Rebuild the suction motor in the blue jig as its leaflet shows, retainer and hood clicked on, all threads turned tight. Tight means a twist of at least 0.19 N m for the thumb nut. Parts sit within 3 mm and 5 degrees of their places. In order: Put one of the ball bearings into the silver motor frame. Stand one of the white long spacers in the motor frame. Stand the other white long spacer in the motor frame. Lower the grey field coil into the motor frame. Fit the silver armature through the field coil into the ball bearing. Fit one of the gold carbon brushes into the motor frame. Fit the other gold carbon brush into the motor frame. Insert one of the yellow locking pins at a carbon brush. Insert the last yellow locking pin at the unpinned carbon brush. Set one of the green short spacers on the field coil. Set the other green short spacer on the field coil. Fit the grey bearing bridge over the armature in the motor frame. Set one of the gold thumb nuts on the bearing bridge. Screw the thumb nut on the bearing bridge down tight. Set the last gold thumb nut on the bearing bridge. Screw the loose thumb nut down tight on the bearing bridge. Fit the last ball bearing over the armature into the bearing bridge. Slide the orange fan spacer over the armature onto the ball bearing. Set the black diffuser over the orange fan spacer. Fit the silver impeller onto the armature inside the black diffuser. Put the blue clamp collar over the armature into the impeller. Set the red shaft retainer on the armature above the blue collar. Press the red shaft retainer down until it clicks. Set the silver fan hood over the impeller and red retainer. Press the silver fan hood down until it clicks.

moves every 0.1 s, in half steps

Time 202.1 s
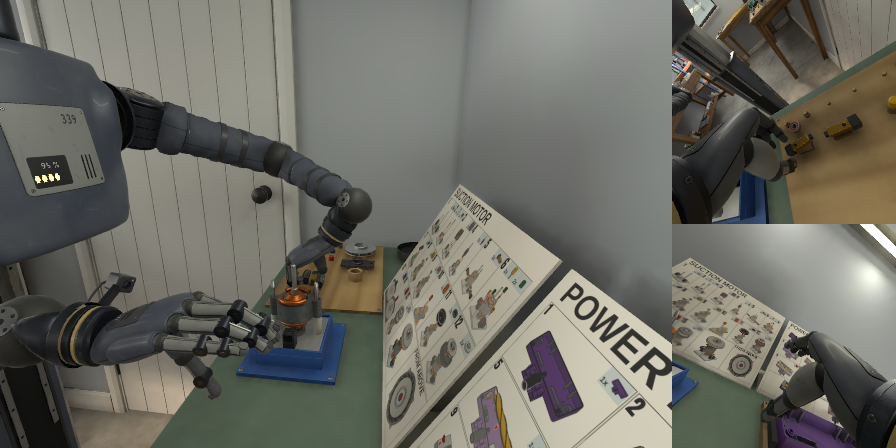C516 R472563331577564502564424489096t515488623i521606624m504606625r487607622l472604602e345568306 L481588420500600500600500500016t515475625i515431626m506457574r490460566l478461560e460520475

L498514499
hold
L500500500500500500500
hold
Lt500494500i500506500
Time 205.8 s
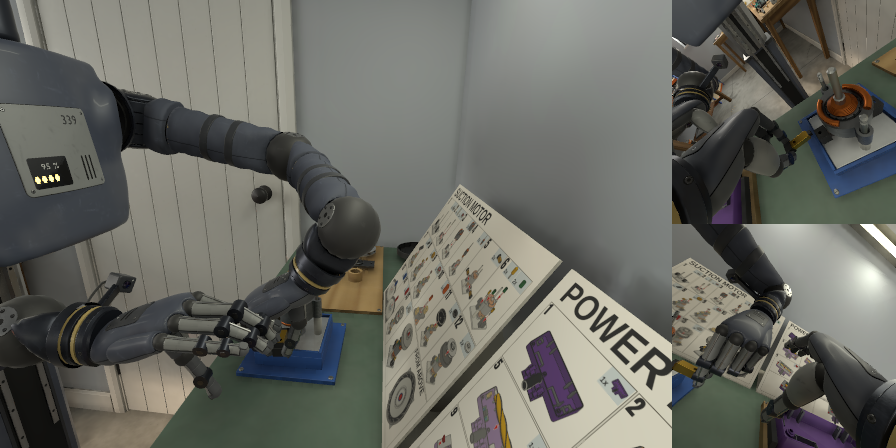C516 R472563331577564502564424489096t515488623i521606624m504606625r487607622l472604602e345569305 L477579355500600505599501487002t518465624i518440626m506455563r490457556l478458551e477514417

L500528500
L500508500501500498500
hold
Lt501480493
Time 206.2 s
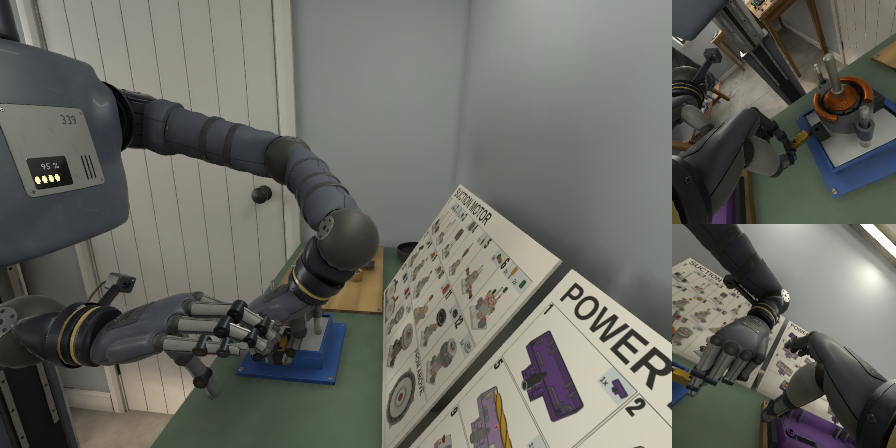C516 R472563331577564502564424489096t515488623i521606624m504606625r487607622l472604602e345569305 L477581355501600505599500487002t519465624i518440626m506455563r490457556l478458551e476516417

L500500503497502500500
L501500508492506504500
L503500515489512507500
L503500515491510505500
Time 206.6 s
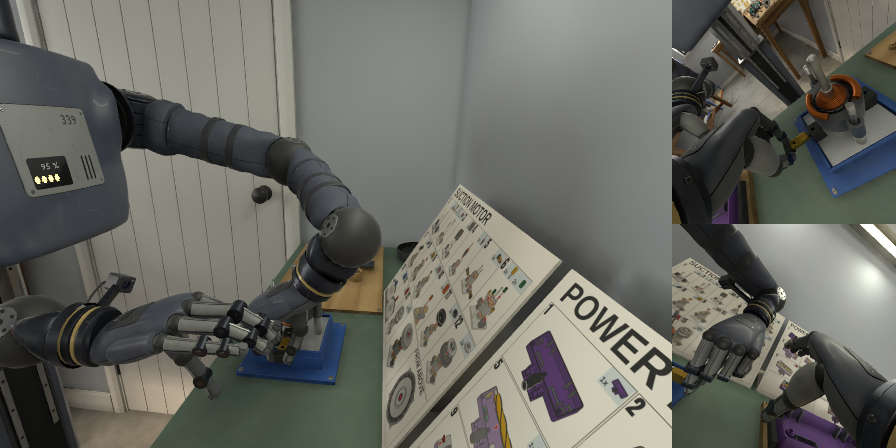C516 R472563331577564502564424489096t515488623i521606624m504606625r487607622l472604602e345569305 L478581357498600499598502481003t517466624i518441626m506455563r490457556l478458551e476517419

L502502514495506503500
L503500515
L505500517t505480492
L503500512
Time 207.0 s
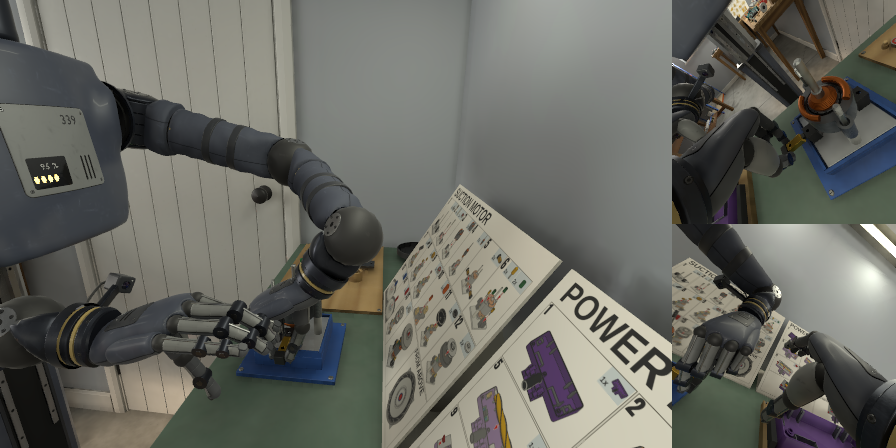C516 R472563331577564502564424489096t515488623i521606624m504606625r487607622l472604602e345569306 L478581359497600498598503479003t517466624i518441625m506455563r490457556l478458551e476517421

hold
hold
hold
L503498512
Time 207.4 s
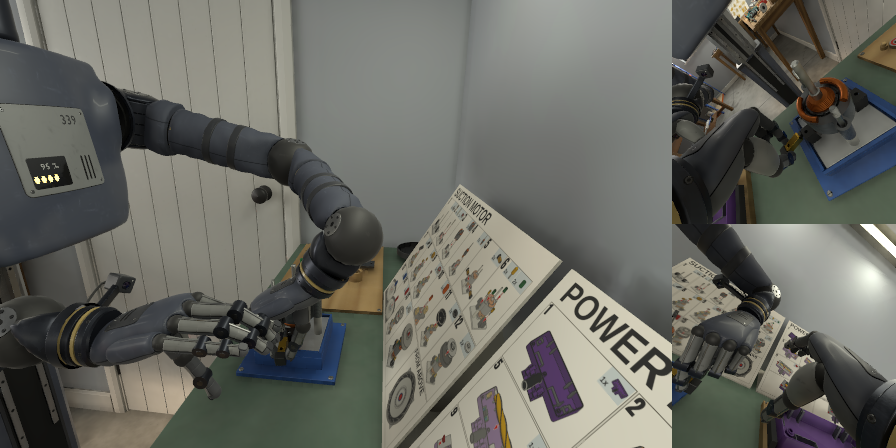C516 R472563331577564502564424489096t515488623i521606624m504606625r487607622l472604602e345569305 L478581359497600498598503479001t518465624i518442625m506455563r490457556l478458551e476517422

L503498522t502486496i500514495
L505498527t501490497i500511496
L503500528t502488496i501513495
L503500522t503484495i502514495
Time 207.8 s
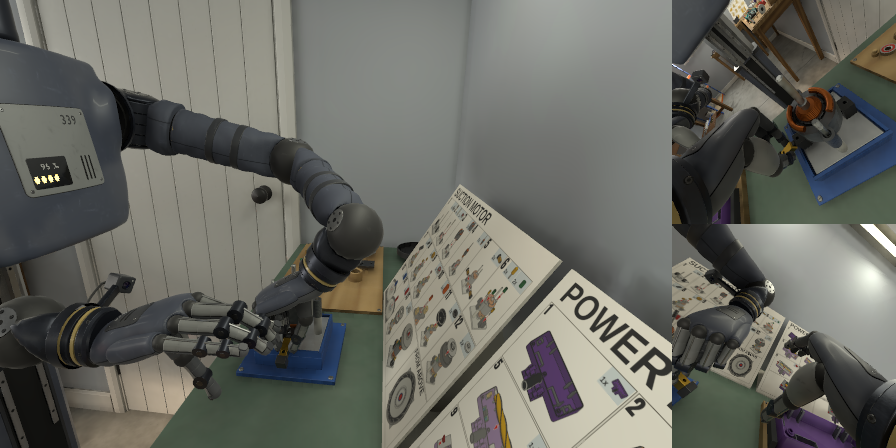C516 R472563331577564502564424489096t515488623i521606624m504606625r487607622l472604602e345569305 L479581364497600498598503479001t517465624i516443625m506455562r490457556l478458551e477517426

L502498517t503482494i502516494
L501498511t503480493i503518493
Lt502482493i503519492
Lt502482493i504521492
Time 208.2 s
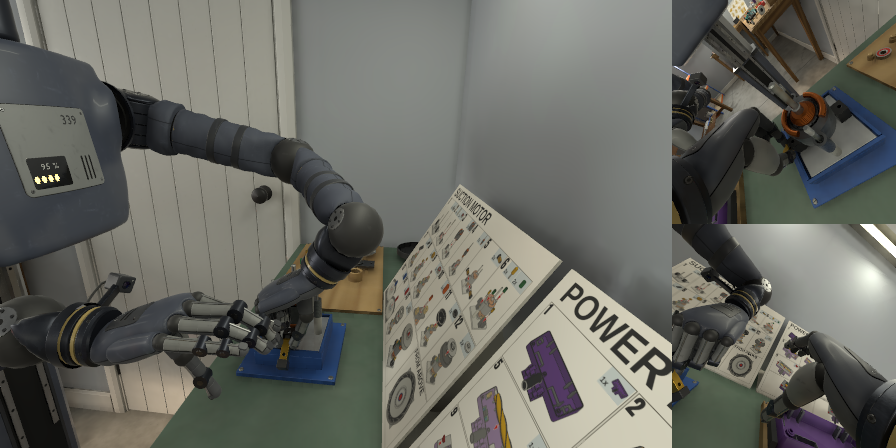C516 R472563331577564502564424489096t515488623i521606624m504606625r487607622l472604602e345569305 L479581366497600498598503479000t518463624i516442625m506455562r490457556l478458551e477517428

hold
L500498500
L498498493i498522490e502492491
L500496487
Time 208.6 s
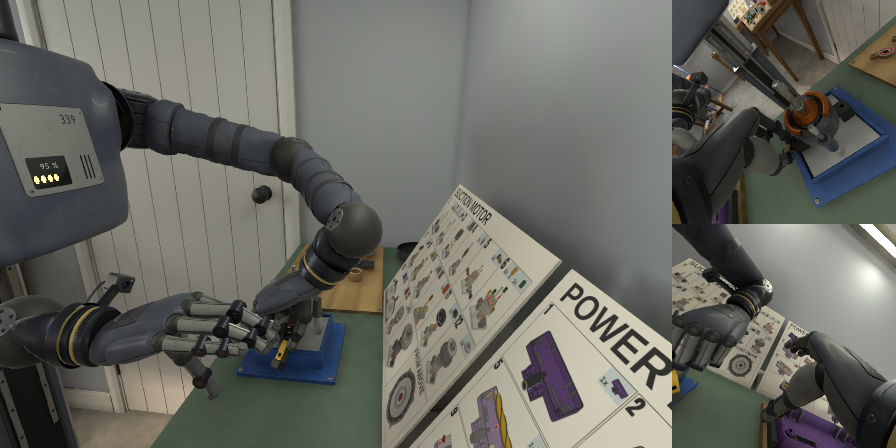C516 R472562331577564502564424489096t515488623i521606624m504606625r487607622l472604602e345568306 L479581364497600498598503480000t516463624i524443626m506455562r490457556l478458551e477517427

L501488483t505482493i497522489
L498480480
L496464482t508481493i499521490
L495452483t505479492i503517492
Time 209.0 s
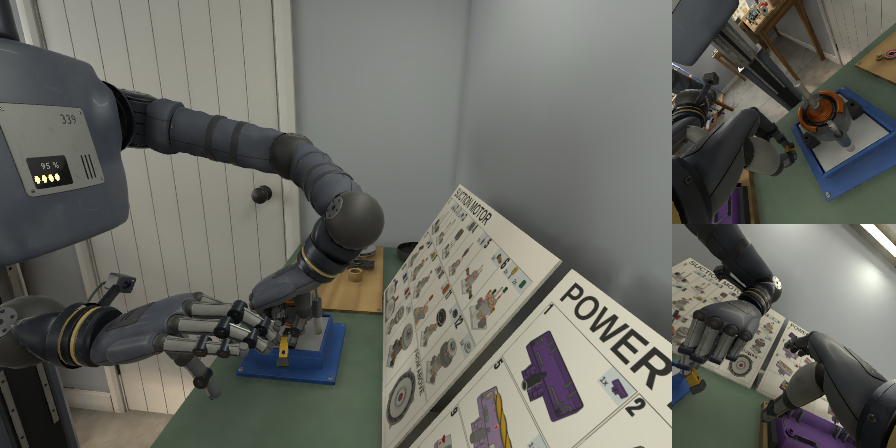C516 R472563331577564502564424489096t515488623i521606624m504606625r487607622l472604602e345568306 L478575361497600498598503479000t521465624i516444625m506455562r490457556l478458551e477515424

L498452486
L499462489t499479492i503517493
L499478494
Lt498480492
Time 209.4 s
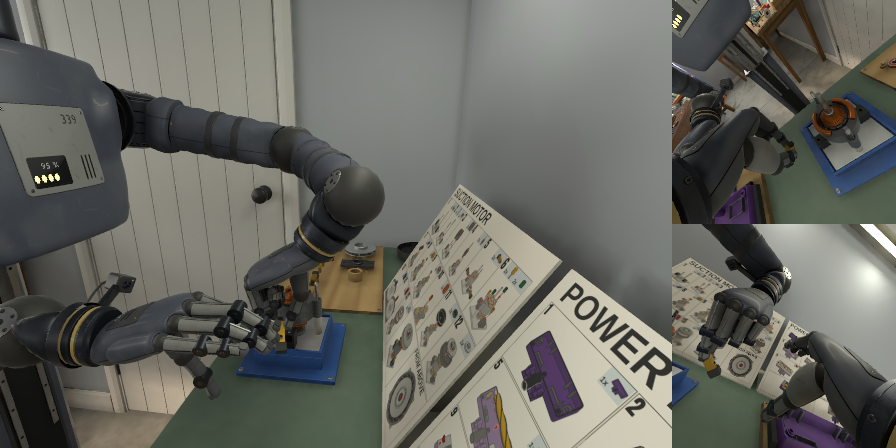C516 R472563331577564502564424489096t515488623i521606624m504606625r487607622l472604602e345568306 L478569359497600498598503479000t521463624i516442625m506455563r490457556l478458551e478511423

L500498500t498481493i504520492
hold
L500496500
L499478502498500499500i497522490e505482504
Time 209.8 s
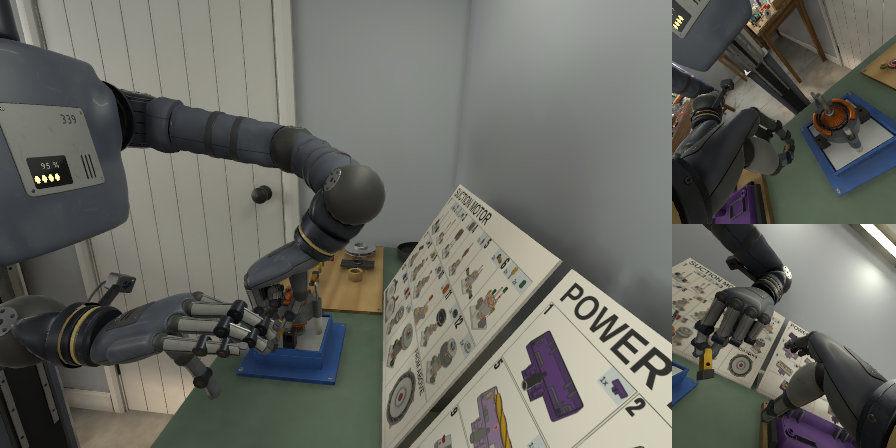C516 R472563331577564502564424489096t515488623i521606624m504606625r487607622l472604602e345568306 L478568359497600498598503479000t514462624i525444626m506455563r490457556l478458551e478511423

L499454504496500499500t506482492i495521489
L500428510491498498500t509482493
L500412520488498499500i500520490
L502408542484496498500t509479492i500518492e502458568
